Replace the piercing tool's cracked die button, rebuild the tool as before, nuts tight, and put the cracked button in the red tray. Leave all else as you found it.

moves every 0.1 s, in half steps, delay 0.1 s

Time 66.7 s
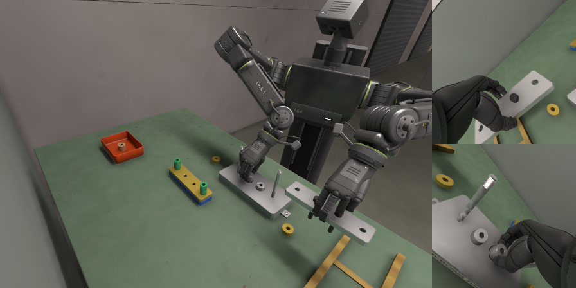C533 R534619390492599509425500434019t513521604i520553605m505553606r492536547l482535543e516534453 L564591333500600500575500566043t512489605i520433606m504433606r492464547l482465542e654545372

R501518504
R501518504
R499518504
R499514504
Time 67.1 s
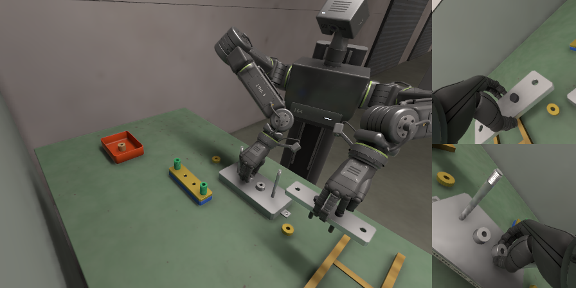C533 R534621389492599509425500434019t513521604i519553605m505553605r492536547l482535543e516535452 L564591333500600500575500566043t512489605i520433606m504433606r492464547l482465542e654545372

hold
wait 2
R501504504t501516496i500492498m500493497
R501496504t500501500i500500501m500500501
R501494504t500499500i500501500m500501500
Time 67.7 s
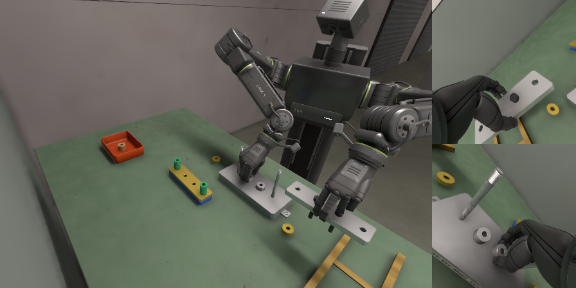C533 R534621389492599509425500434020t513521604i519553605m505553605r492536547l482535543e516536452 L564591333500600500575500566043t512489605i520433606m504433606r492464547l482465542e654545372

Rt500499500i499502500m500501500 Lt501465489m501517494
R501496504t500499499i499502499m500502499
R501494504t500498500i500502500m500503500
R500480502t500493500i500509500m500511499r500500502l500500502
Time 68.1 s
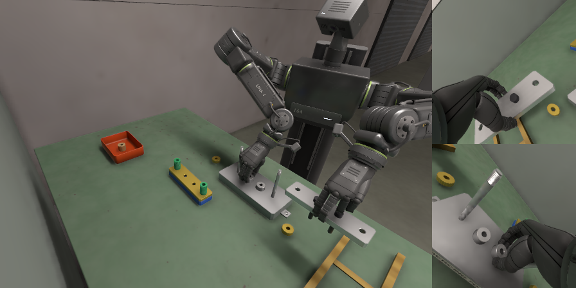C533 R534620389492599509425500434025t513518605i519556605m505555606r492536547l482535543e516535452 L564591333500600500575500566043t511489605i521433605m505433605r492464547l482465542e654545372

R498466498t500492500i501512500m500513499r500499503l500499503e505482507
R488464490496500497500t500494500i501509500m500510500r500498506l500498505 Lt505465489m499518494
R477474484491500492500m500504500r500500504
R469490482488500490500r500500502l500500502
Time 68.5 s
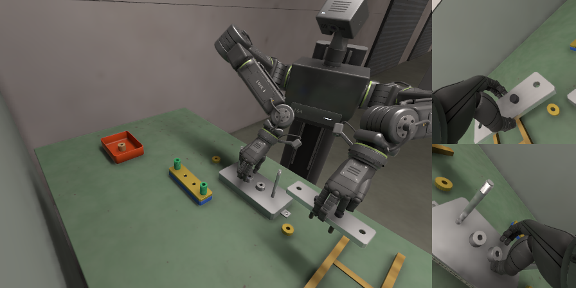C533 R534616389492599509425500434043t513511604i519567605m505567605r492535550l482534546e516533454 L564591333500600500575500566043t509488604i521433605m506432605r492464547l482465542e654545372

R470500484488500490500r500500502l501500501
R479512490491500492500t500501500l501500501 Lt506465489
R491520496l501499502e482530499
R500528500r500500502l500500502e485536493
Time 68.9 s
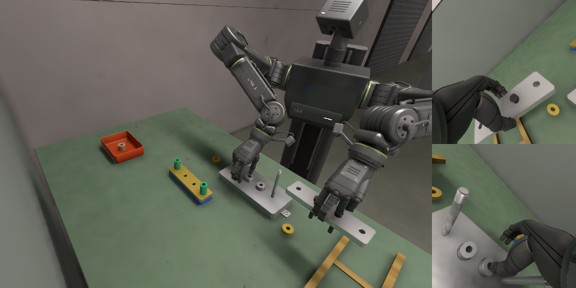C533 R529616385498600503425500434045t513510604i520567605m505568605r492534553l482533548e512535457 L564591333500600500575500566043t510489605i521433605m506432605r492464547l482465542e654545372

R502528502498500500500e485538491
R502526502
R499526504
R499526504
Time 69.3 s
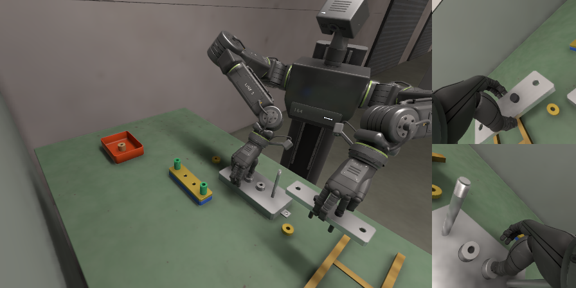C533 R529619385499600502425500434043t512512604i520567605m505568605r492534555l482533550e510539456 L564591333500600500575500566043t512489605i521433605m506433605r492464547l482465542e654545372

R499524504t501499501
R497510504t502498501
R497494506
R497476506
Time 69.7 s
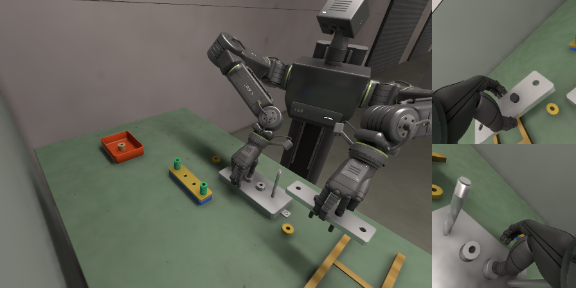C533 R529619385500600502425502434043t511512604i520567605m505568605r492534555l482533550e510540456 L565591334500600500575500566043t512489605i521433605m506433605r492464547l482465542e654545372

R501458504t502498501
R503444505t501500501
R503440505t500501500e505470515
R501458504t499501500
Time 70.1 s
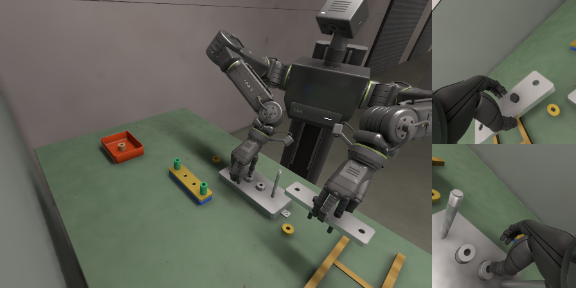C533 R529614385499600502425501434045t514510605i520567605m505568605r492534555l482533550e510538458 L564591333500600500575500566043t512489605i521433605m506433605r492464547l482465542e654545372

hold
hold
hold
Lt505465489i497519496
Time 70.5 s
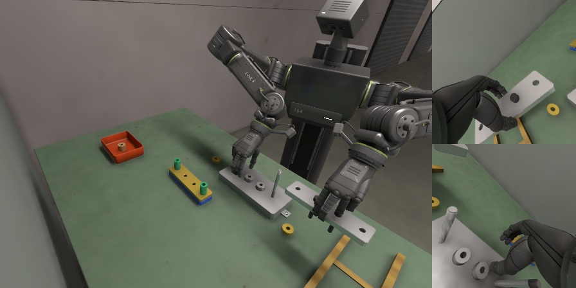C533 R529609385499600502425500434044t513511605i520567605m505568605r492534555l482533550e510535460 L564591333500600500575500566043t512489605i521433605m506433605r492464547l482465542e654545372

hold
R494492501t500494500i500506500m500506500
R478482496t500489500i500512500m500512500
R452478485t500485500i500515500m500515500
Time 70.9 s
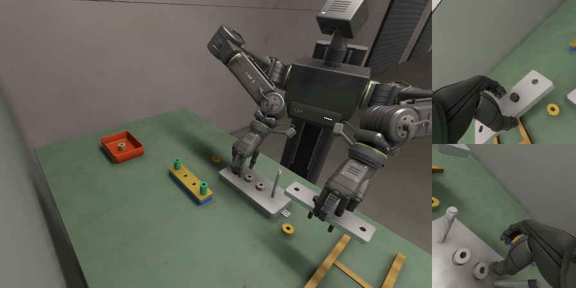C533 R529609385499600502425500434047t513510605i520568605m505569605r492534555l482533550e510535460 L564591333500600500575500566043t514489605i519433605m505433605r492464547l482465542e654545372

R421482478
R395492471498502500500
R381502472e467546516
R376514480
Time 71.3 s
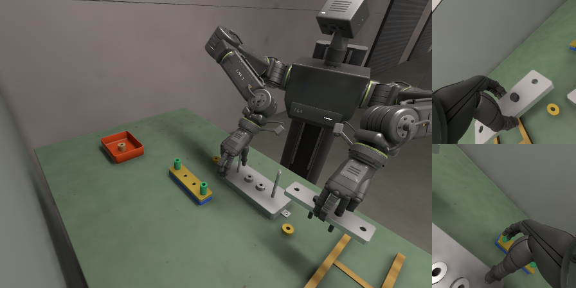C533 R517606381499600502425501434076t513495605i520583605m505583605r492534555l482533550e508536463 L564591333500600500575500566043t514489605i519433605m505433605r492464547l482465542e654545372

R374524491
R382536509 Lt501465489i499519496m500517495
R401544529498502500500e463560534
R429548546e464554542
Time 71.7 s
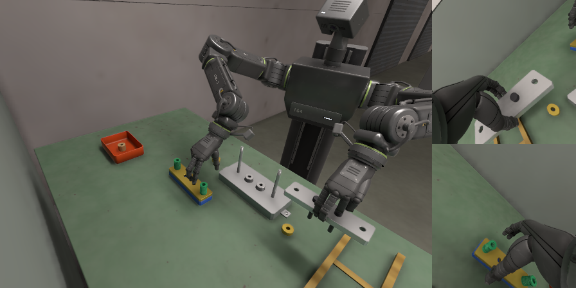C533 R497610378500600501424501435076t513495605i520583605m505584605r492534555l482533550e502544466 L564591333500600500575500566043t514489605i519433605m505433605r492464547l482465542e654545372

R458546555e469540545
R479534549e481520535
R494518531
hold
